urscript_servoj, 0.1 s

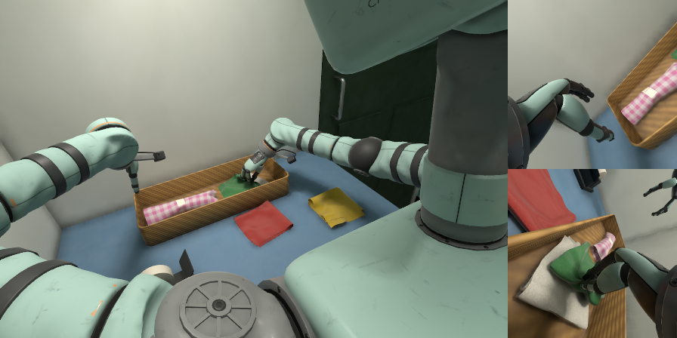R joints 77 17 -32 33 106 -78 -68, 677 -31 826, 29 12 -95, -12 99 8, 0, tips 13 30 105, 18 42 105, 4 43 106. L joints 94 81 -79 106 78 -67 77, 612 302 1002, 17 9 -98, -99 0 -17, 68, tips 13 1 105, 18 -80 105, 3 -80 105. Torso joints 196. Base. Camera -21 227 1370, 77 -31 -56, -42 -91 -8
servoj([1.3390, 0.2899, -0.5571, 0.5821, 1.8555, -1.3574, -1.1894]) # right
rq_move(255) # right
set_thumb([0.013, 0.030, 0.105]) # right
set_index([0.018, 0.042, 0.105]) # right
set_middle([0.004, 0.043, 0.106]) # right
servoj([1.6486, 1.4221, -1.3867, 1.8464, 1.3549, -1.1764, 1.3365]) # left
rq_move(39) # left
set_thumb([0.013, 0.001, 0.105]) # left
set_index([0.018, -0.080, 0.105]) # left
set_middle([0.003, -0.080, 0.105]) # left
set_torso([0.196])
set_base([0.000, 0.000, 0.0000])

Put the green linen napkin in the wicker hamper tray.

servoj([1.3427, 0.2877, -0.5737, 0.5720, 1.8328, -1.3556, -1.1880]) # right
set_thumb([0.016, 0.061, 0.091]) # right
set_index([0.016, 0.023, 0.096]) # right
set_middle([0.004, 0.032, 0.100]) # right
rq_move(37) # left
set_thumb([0.013, 0.001, 0.104]) # left
set_middle([0.003, -0.080, 0.106]) # left
set_base([0.000, 0.000, -0.0002])
